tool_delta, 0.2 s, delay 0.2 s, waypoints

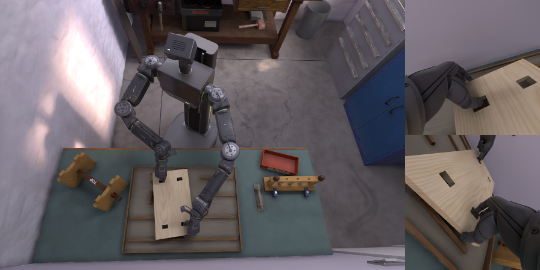R -176 1240 324, -25 97 -3, 14 0 -99, 26, tips 13 13 104, 14 65 105, 6 37 53, -9 35 47, -18 35 43. L -36 1241 37, -46 88 -7, -14 0 99, 26, tips 11 -13 104, 12 -66 105, 5 -38 53, -8 -35 47, -18 -35 43. Base. Camera 1306, 4 90 43, 100 -5 0

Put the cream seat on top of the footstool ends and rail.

R411527468490500468484t501522495i501481496m500500500r500500500l501499500 L519517450516500470485t502481496i503522495m500500501r500500500l501501500 B500500500
